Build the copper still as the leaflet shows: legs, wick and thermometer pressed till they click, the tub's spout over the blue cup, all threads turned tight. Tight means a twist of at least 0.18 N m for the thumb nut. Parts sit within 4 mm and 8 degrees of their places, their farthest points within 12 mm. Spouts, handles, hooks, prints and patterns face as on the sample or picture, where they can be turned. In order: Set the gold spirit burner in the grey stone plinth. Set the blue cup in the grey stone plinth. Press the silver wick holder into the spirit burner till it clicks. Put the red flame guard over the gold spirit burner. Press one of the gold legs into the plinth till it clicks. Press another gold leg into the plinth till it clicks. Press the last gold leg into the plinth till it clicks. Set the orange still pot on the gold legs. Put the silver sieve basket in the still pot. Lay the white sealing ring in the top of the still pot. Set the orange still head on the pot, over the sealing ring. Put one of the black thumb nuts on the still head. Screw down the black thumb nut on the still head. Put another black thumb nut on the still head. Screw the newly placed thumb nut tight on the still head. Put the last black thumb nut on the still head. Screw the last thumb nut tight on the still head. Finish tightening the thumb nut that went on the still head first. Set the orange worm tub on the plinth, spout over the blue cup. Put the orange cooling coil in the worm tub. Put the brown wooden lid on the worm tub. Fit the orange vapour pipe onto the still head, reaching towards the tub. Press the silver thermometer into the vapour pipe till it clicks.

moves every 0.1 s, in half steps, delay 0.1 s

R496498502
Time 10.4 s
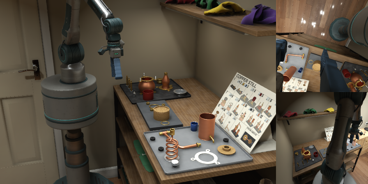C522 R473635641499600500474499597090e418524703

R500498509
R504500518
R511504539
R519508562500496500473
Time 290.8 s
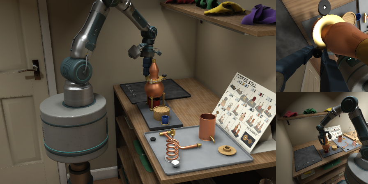C522 R514658713491598484455482413025e465536671

R494498501501522502500
hold
R496498500500504500500
hold
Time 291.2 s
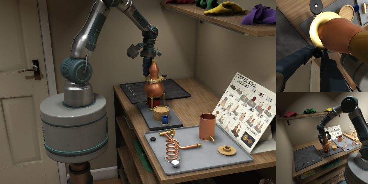C522 R514658713489598486444482419025e465536670

hold
R496496502500502500510
R496496502498500501509
R496496500
R496498495500496500500
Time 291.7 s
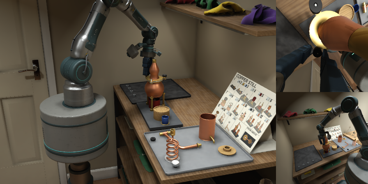C522 R514658714489598485444481419035e465537671

R501498493502474499500
R505498491500446500500
R510496493500416500500
R514498496499398498500
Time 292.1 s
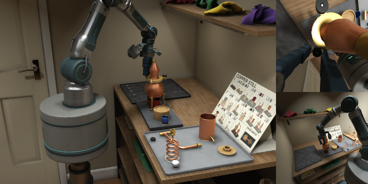C522 R514658713492598483460482410034e465536671

R517496499501390497500
R516496502499392498500
R512496503499406498500
R508498503499426498500
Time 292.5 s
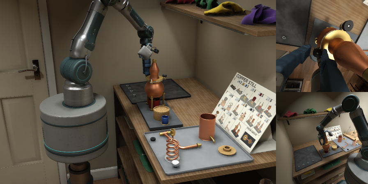C522 R518657713505598482532482407034e462535670

R503498501502456499500
hold
R499498498
hold
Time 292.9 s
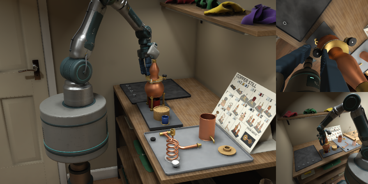C522 R519658714511598486563482424034e460534669

R499498498500502500480
R496498500
R495498502500500500500
hold
